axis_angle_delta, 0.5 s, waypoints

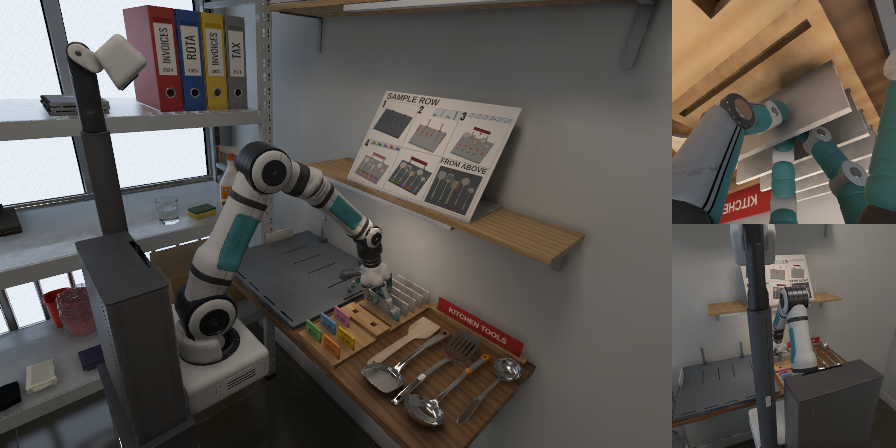R 603 -71 37, 25 -9 -96, 97 0 26, 2, tips 0 -8 145, 104 -34 137, 6 7 147, -6 7 147, -106 -35 135. Base. Camera -200 -707 748, 62 67 -41, 75 -66 6

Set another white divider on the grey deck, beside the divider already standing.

position: -0.5 0.2 1.4; rotation: -0.09 0.03 1.00 0.3; gripper: 0.0; thumb: 0.0 1.4 -0.9; index: -1.0 0.3 0.7; middle: -1.0 -1.3 -1.0; ring: 1.0 -1.2 -1.0; little: 0.6 0.2 0.5
base: 0.0 0.0 0.0
